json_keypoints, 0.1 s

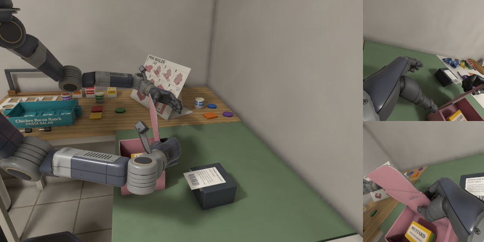R 537 -57 152, -16 91 -38, 98 19 5, 4, tips 15 34 123, 19 53 125, 6 53 124, -12 57 120, -28 51 109. L 607 185 162, -11 -92 -38, -98 15 -8, 96, tips 15 12 123, 21 -106 124, 4 -106 125, -13 -107 121, -28 -105 102. Base. Camera 428 -674 554, 25 85 -45, 96 -26 4
{"right": {"points": [556.6, -165.8, 198.3, 525.6, -58.9, 151.9, 549.4, -54.2, 153.1], "thumb": [14.8, 34.0, 123.4], "index": [19.3, 53.3, 125.1], "middle": [5.6, 53.0, 123.7], "ring": [-12.2, 57.2, 119.7], "little": [-27.7, 50.9, 109.3]}, "left": {"points": [620.7, 294.8, 208.1, 550.1, 193.7, 157.7, 664.3, 175.8, 166.8], "thumb": [15.0, 12.1, 123.0], "index": [21.4, -105.6, 123.9], "middle": [3.9, -106.4, 125.5], "ring": [-12.6, -106.8, 121.2], "little": [-28.1, -104.5, 102.1]}, "base": [0.0, 0.0, 0.000]}

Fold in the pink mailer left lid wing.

{"right": {"points": [556.7, -164.3, 192.5, 527.1, -57.4, 145.7, 546.7, -53.4, 146.6], "thumb": [9.3, 62.5, 110.3], "index": [19.6, 36.3, 116.9], "middle": [5.1, 41.4, 117.9], "ring": [-12.2, 57.1, 119.6], "little": [-27.8, 51.0, 108.7]}, "left": {"points": [620.8, 292.4, 208.2, 550.3, 191.3, 157.8, 664.3, 173.5, 166.9], "thumb": [15.0, 8.1, 124.0], "index": [21.4, -97.6, 125.9], "middle": [3.9, -102.4, 125.5], "ring": [-12.6, -101.8, 121.2], "little": [-28.1, -101.5, 104.1]}, "base": [0.1, 0.1, 0.000]}
